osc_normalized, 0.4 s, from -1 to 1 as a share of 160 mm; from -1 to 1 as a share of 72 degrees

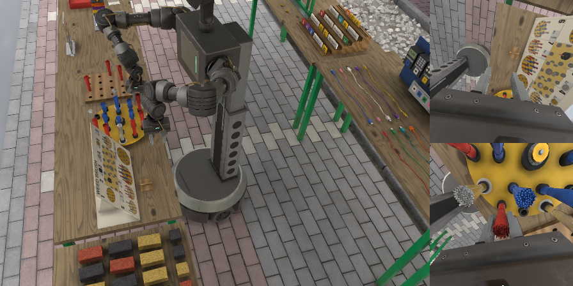R 372 -174 936, 0 0 -100, 91 -42 0, 26. L 420 320 1123, 0 0 -100, 98 -19 0, 42. Base. Camera 703 1362 2343, -31 -58 -75, -90 43 4

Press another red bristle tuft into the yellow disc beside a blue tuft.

[0.002, 0.001, -0.116, 0.000, 0.000, 0.000, 0.77, 0.000, 0.000, 0.000, 0.000, 0.000, 0.000, 0.24, 0.000, 0.000, 0.000]
